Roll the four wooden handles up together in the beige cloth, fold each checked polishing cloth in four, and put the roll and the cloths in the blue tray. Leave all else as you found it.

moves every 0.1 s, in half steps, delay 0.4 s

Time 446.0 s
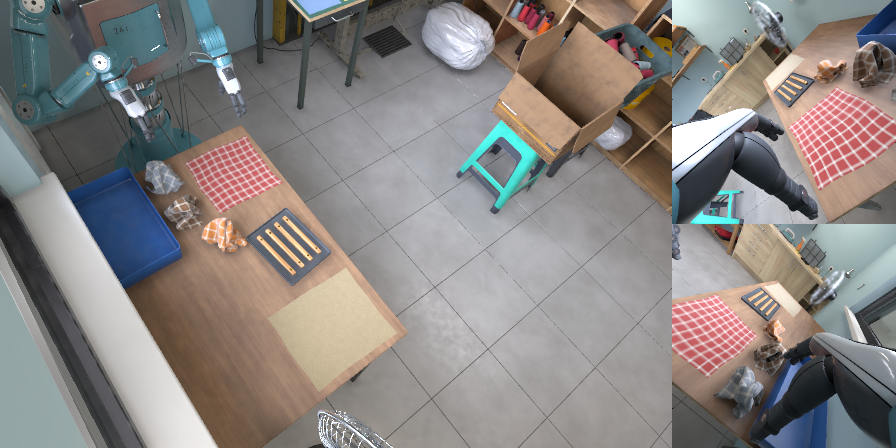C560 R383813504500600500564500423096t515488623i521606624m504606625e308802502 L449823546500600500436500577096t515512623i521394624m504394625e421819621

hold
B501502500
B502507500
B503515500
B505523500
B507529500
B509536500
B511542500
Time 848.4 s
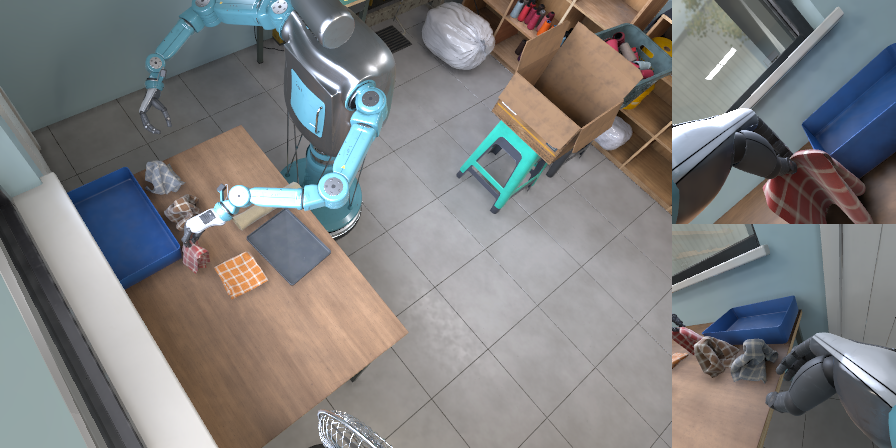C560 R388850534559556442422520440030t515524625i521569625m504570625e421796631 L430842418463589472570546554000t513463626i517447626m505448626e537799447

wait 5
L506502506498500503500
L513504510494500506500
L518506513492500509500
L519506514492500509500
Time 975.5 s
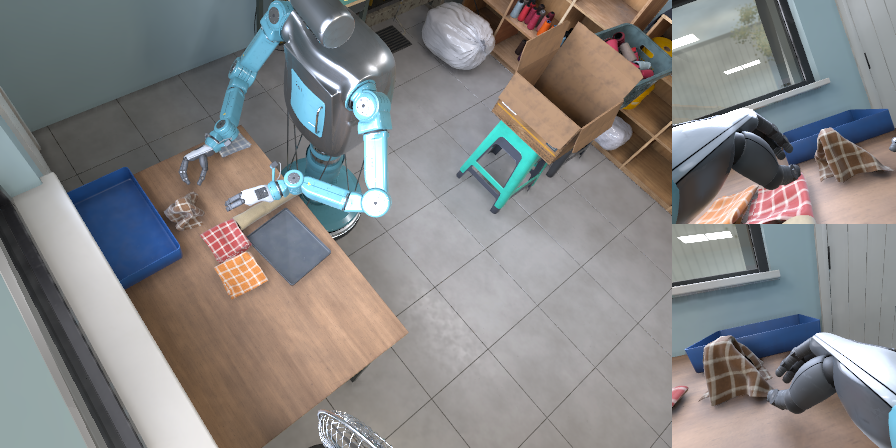C560 R419866489499556417402482489022t515528624i521565625m504565625e448839604 L458846456430571497555557561020t515471624i521435626m504436625e574818451

R505500496508506510500
R505498496507506511500
R505500496507506511500
R505500496509508512500
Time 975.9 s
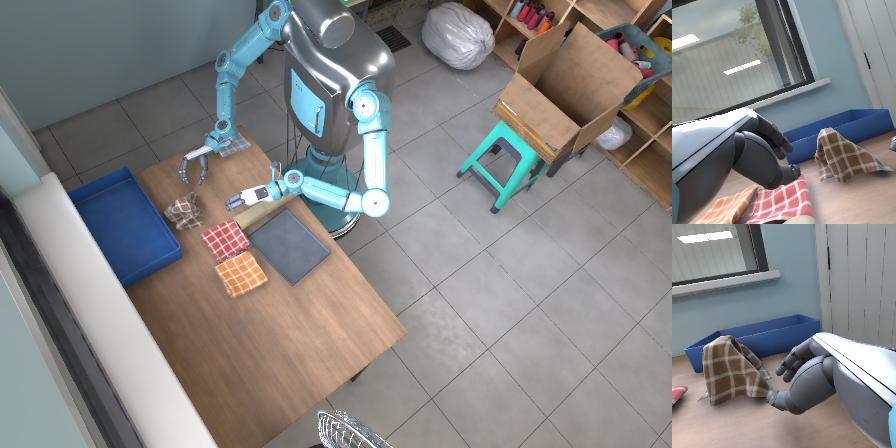C560 R419866489497557418402481490026t515526624i521567625m504568625e442834603 L458846456430571497555557561020t515471624i521435626m504436625e574817451

R505500496508508514500
R506500494508508514500
R504500493510510515500
R507500492511512516500
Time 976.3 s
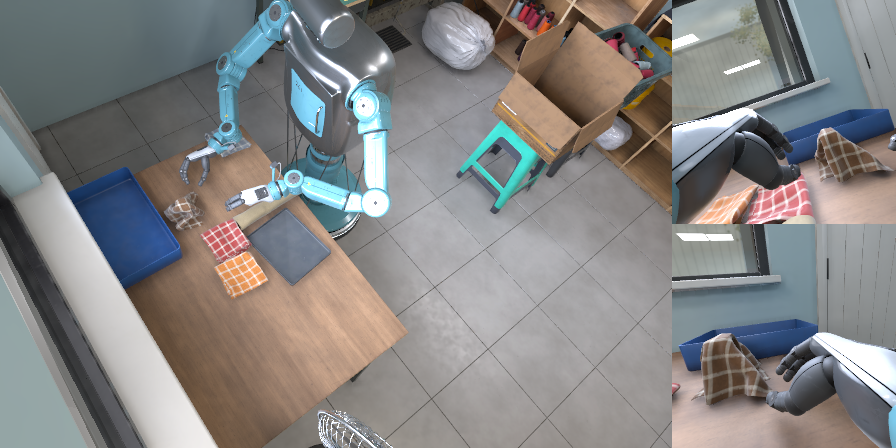C560 R420866489489561421404474493027t515525624i522568625m504568625e444835599 L458846456430571497555557561020t515471624i521435626m504436625e574817451

R507500492513512517500
R508500491513510517500e512502468
R506500490510512518500e512500465
R506500490510512518500
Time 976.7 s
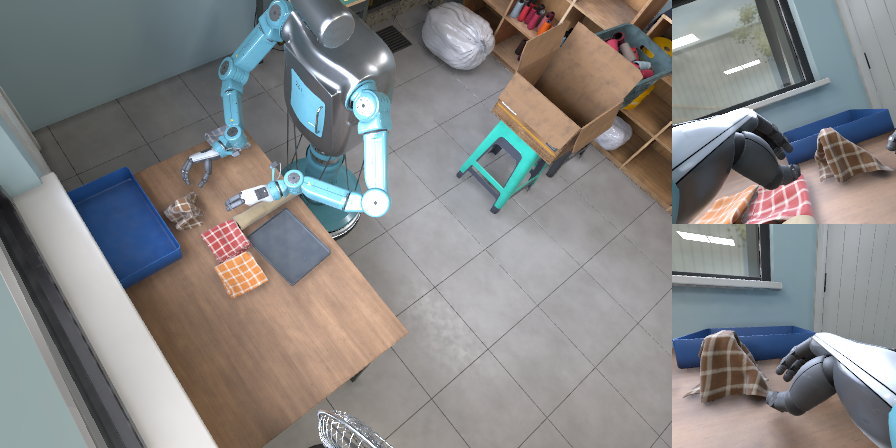C560 R420866488475564428407462499027t515525624i522568625m504568625e447837594 L458846456430571497555557561020t515471624i521435626m504436625e574817451

R506500490512512519500
R506502490512512519500
R507502488511510516500
R507502488511510516500
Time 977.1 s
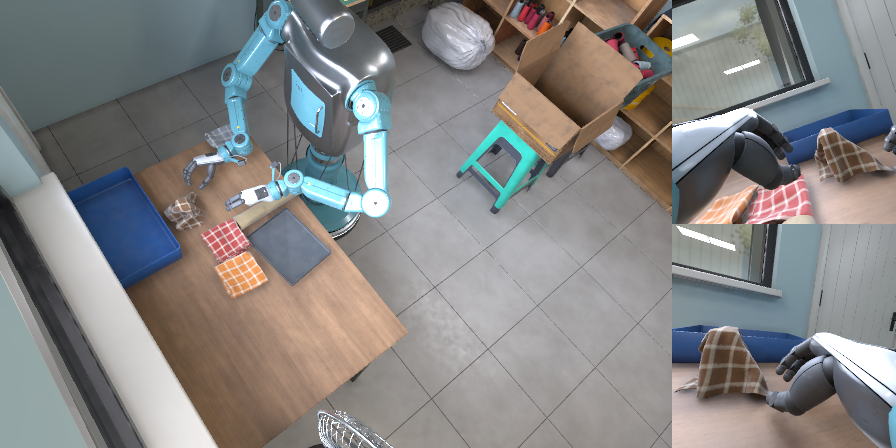C560 R421866486462566435412452502027t515525624i522568625m504568625e450837587 L458846456430571497555557561020t515471624i521435626m504436625e574818451

R505504489512510514500
R503504488513508513500
R499506486512506512500e514486466
R496506484511504509500e507482465
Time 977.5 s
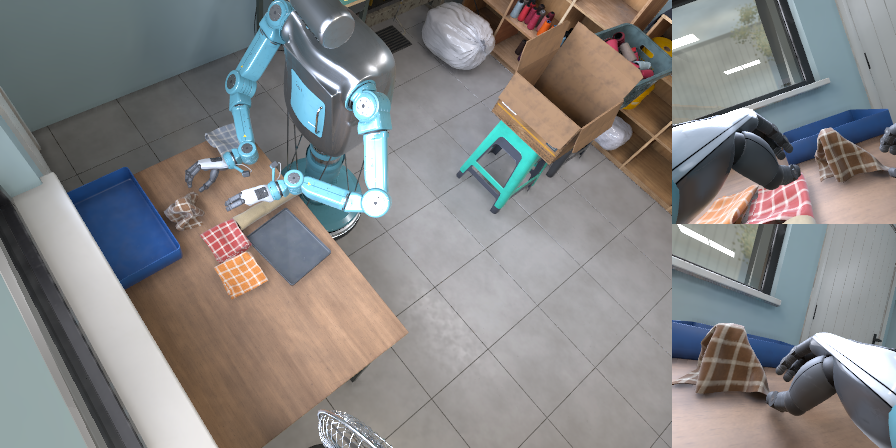C560 R422867484449565445420440504027t515525624i522568625m504568625e455837579 L458846456430571497555557561020t515471624i521435626m504436625e574817451

R489506484509502505500e501480468
R479504485505502503500e493478473
R473500491e485478482
R473500498e485486493
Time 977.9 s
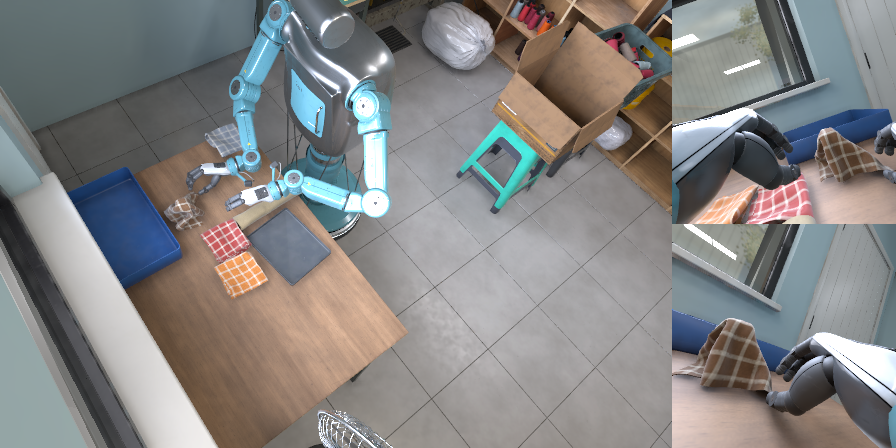C560 R422868482439564454426433503027t515525624i522568625m504568625e458835572 L458846456430571496555557561020t515471624i521435626m504436625e574817451

R483500501e491494499
Re497500501
hold
hold
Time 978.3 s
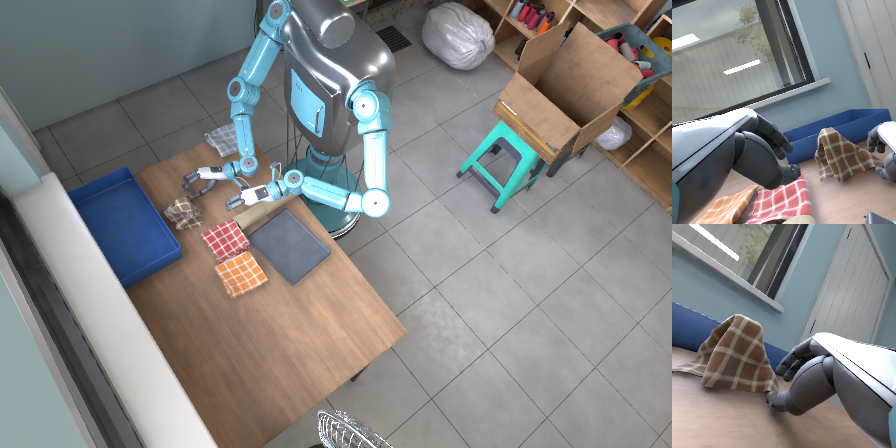C560 R417868479437564456428431502027t515526624i522568625m504568625e456830568 L458846456430571497555557561020t515471624i521435626m504436625e574817451

R511494516498496496500t500501500i500501500 L499498502499504497500t500504500i500497499m500496500
R521488531496490491500i499500500m500499500 L498496503499508495500t500509500i500491499m500490500
R519484535495486490500 L497496505497508493500t500510500i500490500m500490500
R511484532493486489500 L496498502497506493500
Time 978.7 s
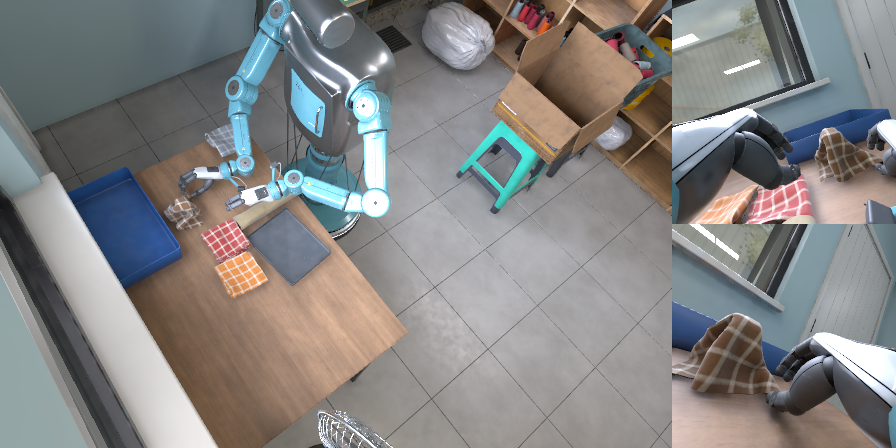C560 R416868479437565456428431501027t515526624i522568625m504568625e456830568 L458846456430571497555557561020t515471624i521435626m504436625e574817451

R506484529493486489500 L496500502497506493500
R502484527493484489500 L493498503499508495500
R498482527491482488500e459488557 L493498503499508495500
R495482527490480485500 L495498501500508493500
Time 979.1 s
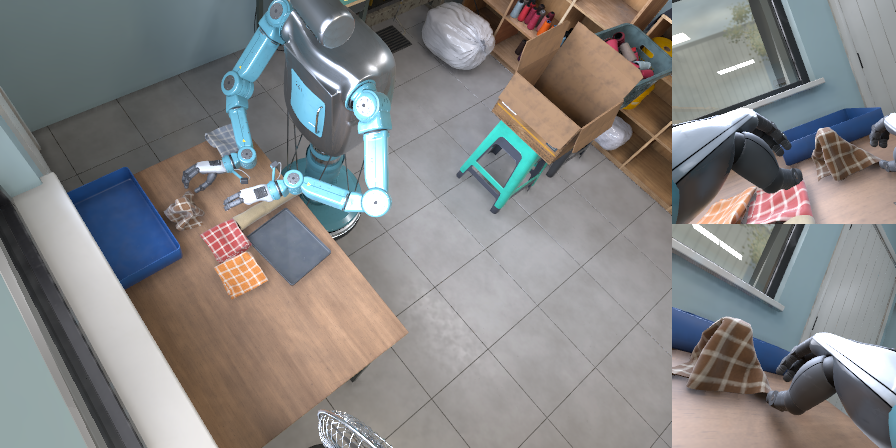C560 R420866485445567450424436498026t515526624i521568625m504567625e448833580 L458846457432574499560556557038t515480624i521427625m504426625e574815449

R492482528490480485500 L493500503498508492500
R490480532490478485500 L491500504498508492500
R488480532490476482500 L491500504498510492500
R486478534488476481500 L488500504499510490500
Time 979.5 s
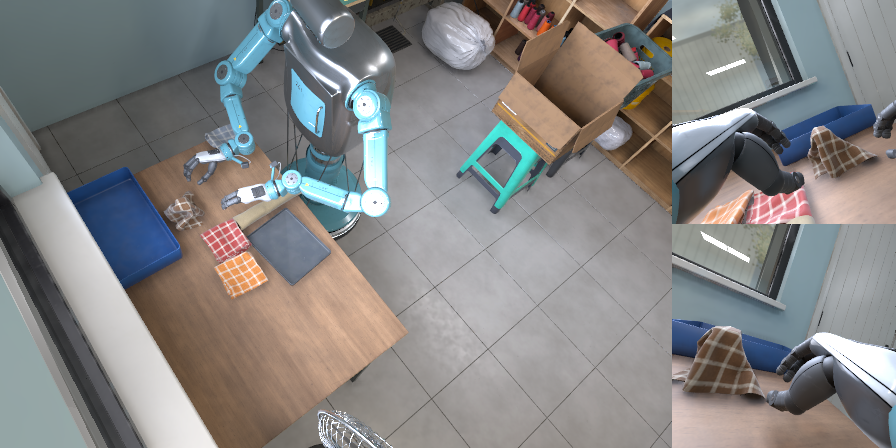C560 R420862491458568440418443492026t515527624i521568625m504567625e440831592 L457846458436577501565554553041t515481624i521425625m504425625e572813447

R485478536488474481500 L486498503499510490500
R486476538488474481500 L485498505498510492500
R489476542487474478500e475456572 L484498507496512491500
R489474545487476478500e481454570 L480500509494516487500
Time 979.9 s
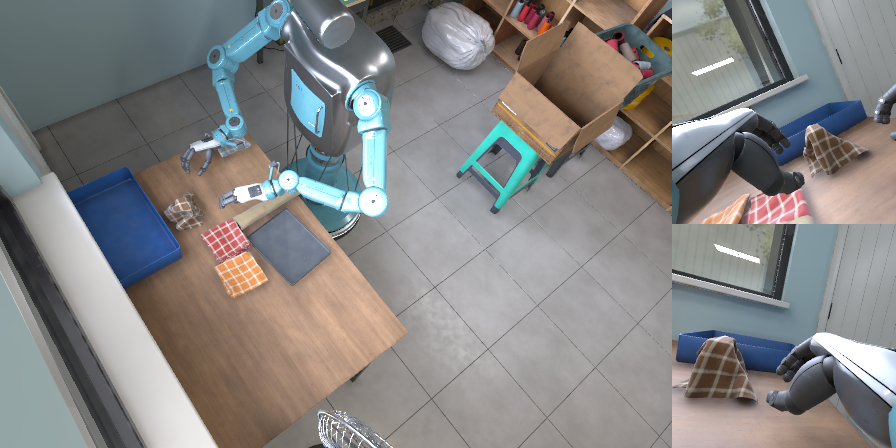C560 R419858497478567429414452482026t515527624i521568625m504567625e433826607 L455846459441581504572550548041t515481624i521425625m504425625e570809446

R489472549488476477500 L475502515493518484500
R490472555488478477500 L467504520492520486500
R489472557488478477500 L461508526490520485500
R491472553488480477500 L458512526490520485500
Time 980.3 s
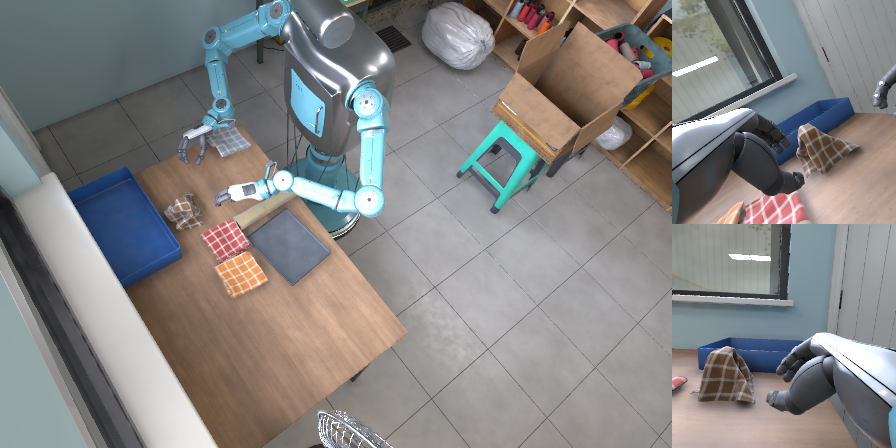C560 R417852505502562421412463469026t515527624i521568625m504567625e428817623 L452846460448585507579546540041t515481624i521425625m504425625e564805443

R493474550488480477500 L457512528492520486500e433468502
R496476545490482478500 L457514528492518486500e431466505
R498480538491482480500 L458514526491518488500
R500482531491484483500 L461516526493518489500
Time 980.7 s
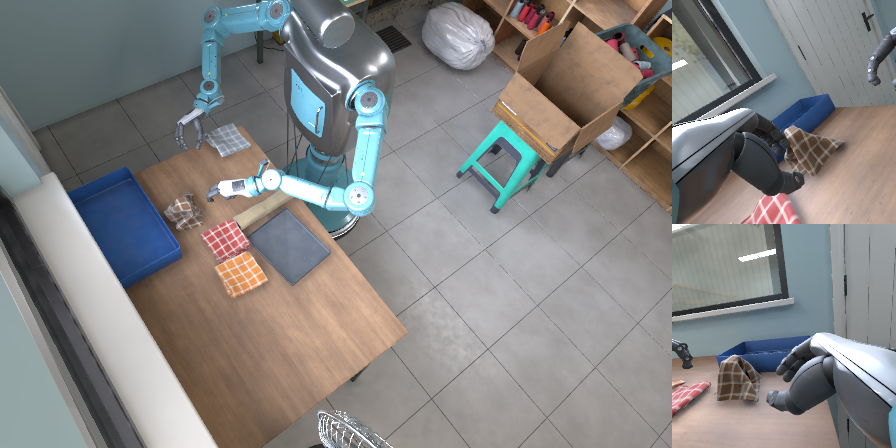C560 R416846517525553419413475457026t515527624i521568625m504567625e428809637 L445847465459591508589538525041t515481624i521425625m504425625e553800443

R502484527492488486500 L461518526492516490500
R504484524491490488500 L462520524491516492500
R505486519493492489500e510500515 L462524524491518492500
R506488518492492490500e505496510 L462526524492516493500
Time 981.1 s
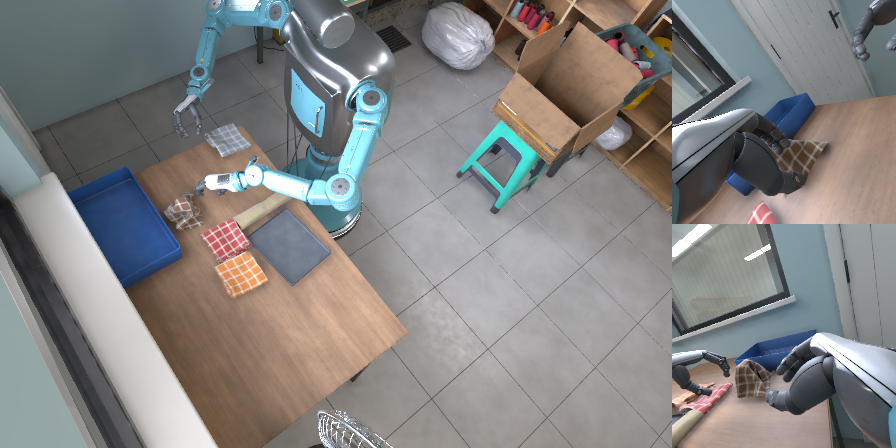C560 R416841526543542420416485447026t515527624i521568625m504567625e432808646 L436851471469595508595530510041t515481624i521425625m504425625e539793444

R507490516494492491500e506500509 L462528524492514493500
R505490515494492491500e506502509 L466526521491514495500
L478514513
L492506505
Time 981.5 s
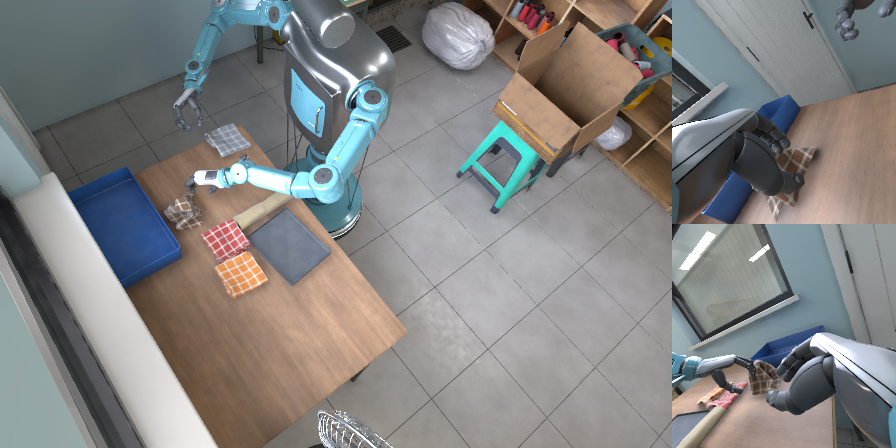C560 R418837531552533421419489442026t515527624i521568625m504567625e434808649 L428856476476597505597524496041t515481624i521425625m504425625e526790450

R503500499
L500500500
Lt500498500i500502500m500502500
L495504501499502497500t500495500i500503500m500501500
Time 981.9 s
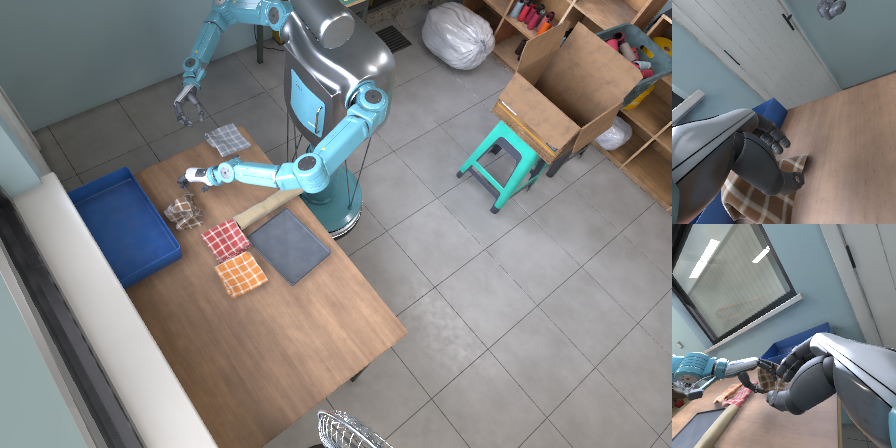C560 R419835533557527422421491439026t515527624i521568625m504567625e435808650 L422860479479598503597521487041t515481624i521425625m504425625e519789454

L487506502500504496500t500499500i500501500
L483510501500506493500
L481512500500506493500
L479514499497506493500
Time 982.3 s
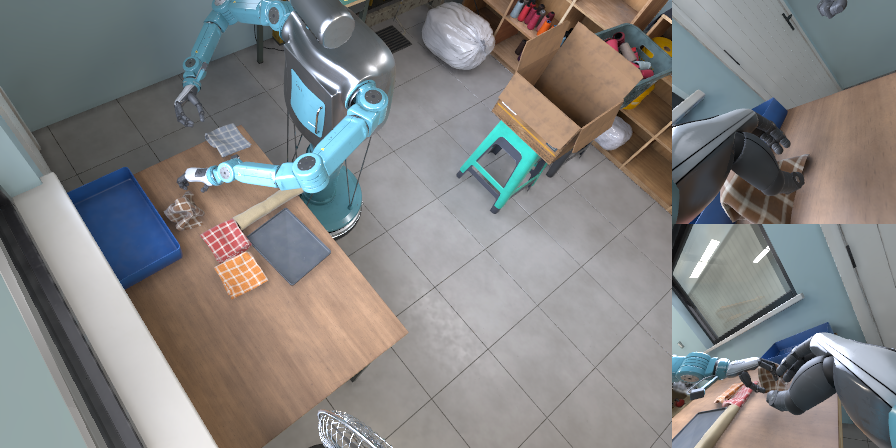C560 R419835533557527422421491439026t515527624i521568625m504567625e435808650 L422860479479598503597521487040t515481624i521426625m504426625e518788455

L480516502497506493500
L482520503498508492500
L485522502500508493500
L490522501499506495500
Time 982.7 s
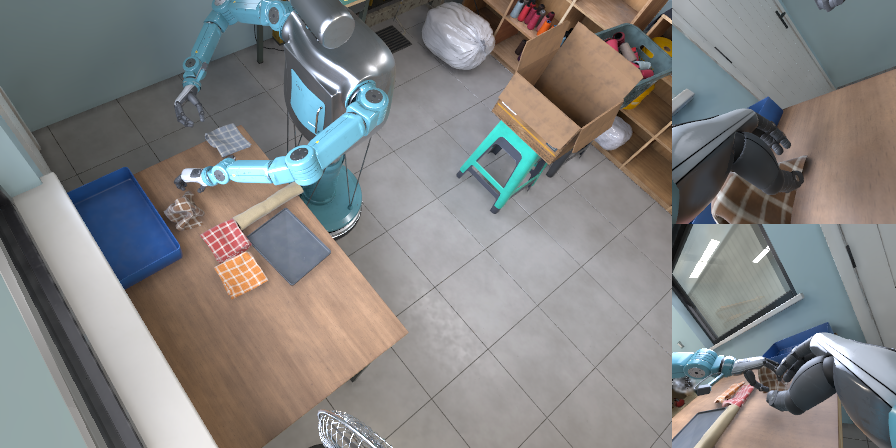C560 R419835533557527422421491439026t515527624i521568625m504567625e435808650 L419862480484599503597516483038t515480624i521427625m504426625e511785460

L492522502499504495500
L493520500499504495500
L496518502498504496500
L497510501
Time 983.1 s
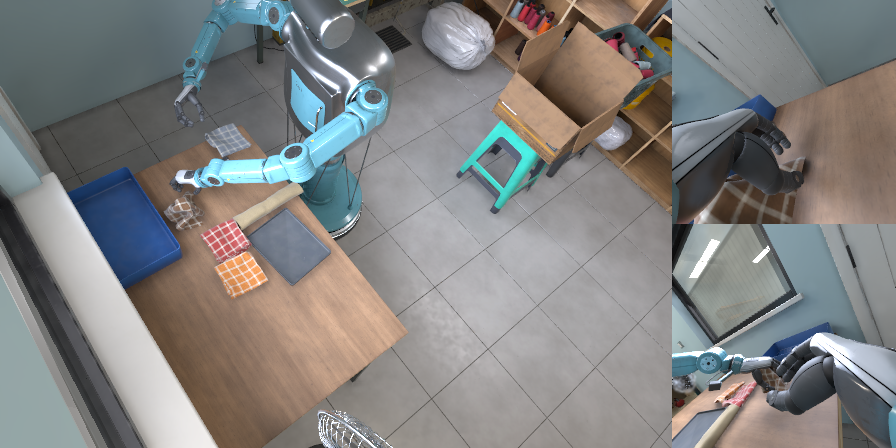C560 R419835533557528422421491439026t515527624i521568625m504567625e435808650 L415867480490599503597511478039t515480624i521427625m504426625e508793465

hold
hold
hold
Lt500496500i500505500m500504500
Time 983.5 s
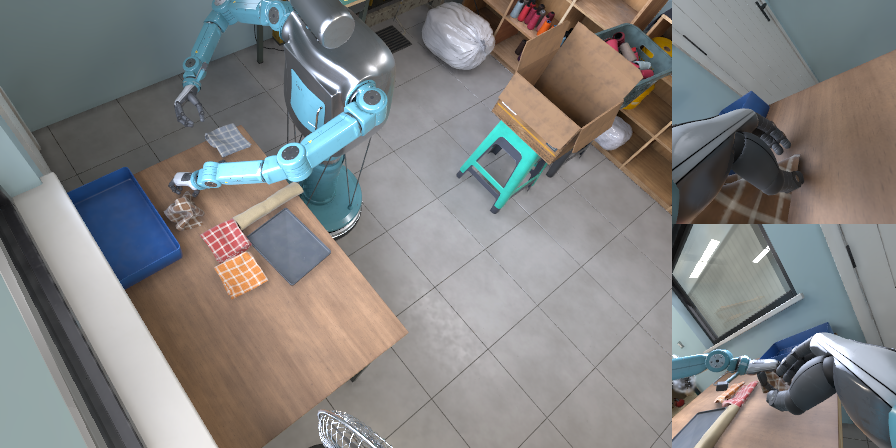C560 R419835533557528422421491439026t515527624i521568625m504567625e435808650 L414871481493600502597507475039t515480624i521427625m504426625e506797469

L501500498
Li500505500m500504500
Lt500497500i500505500m500504500
Lt500497500i500505500m500504500
Lt500497500i500505500m500504500
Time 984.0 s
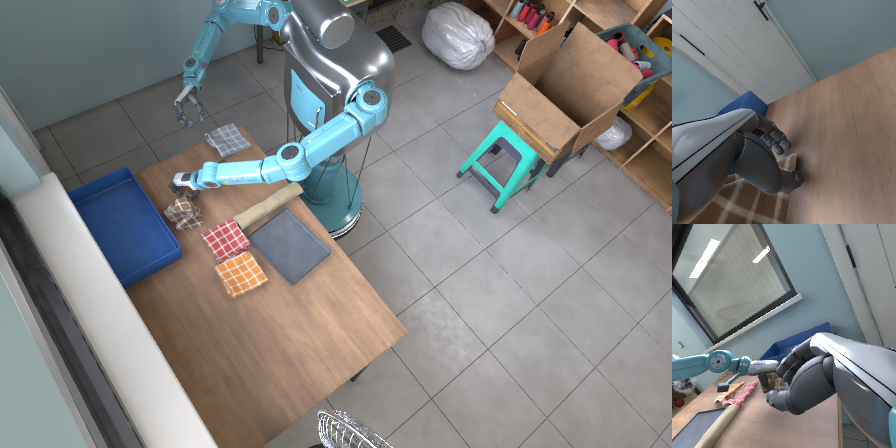C560 R419835533557527422421491439026t515527624i521568625m504567625e435808650 L414871481493600502597507475033t515477624i521430625m504429625e506797469

Lt500497500i500506500m500504500
Lt500496500i500506500m500504500
Lt500496500i500506500m500504500
L500502500t500496500i500506499m500504500
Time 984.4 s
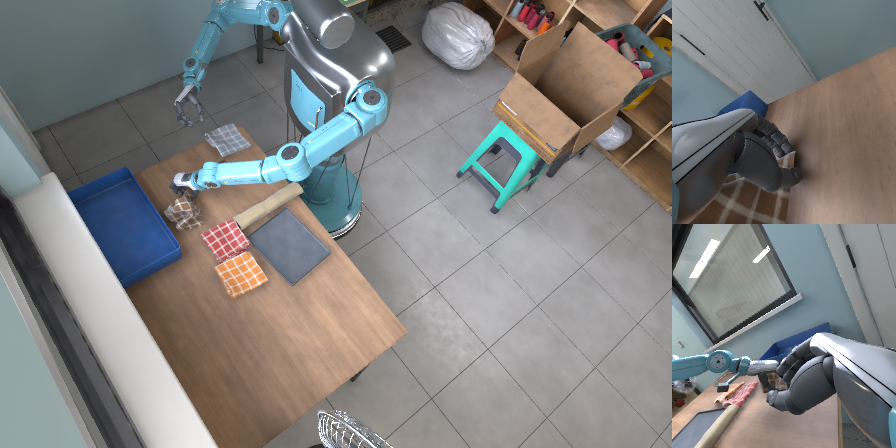C560 R419835533557527422421491439026t515527624i521568625m504567625e435808650 L414871480493600502597507475024t515474624i521436626m504434625e507797469

L500504500t500496500i500506499m500504500
L499504502t500496500i500505500m500504500
L499504502t500496500i500504500m500504500
Lt500495500i500505500m500504500
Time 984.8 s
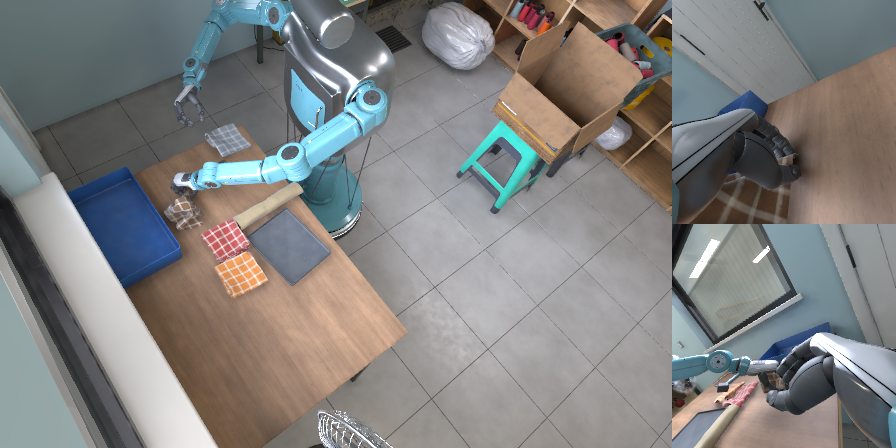C560 R419835533557527422421491439026t515527624i521568625m504567625e435808650 L414871480493600502597507475014t515470624i521443625m504439625e506797469

Lt500495500i500505499m500504500
Lt500494500i500505499m500505500
L500504500t500493500m500505500
Lt500493499m500505500
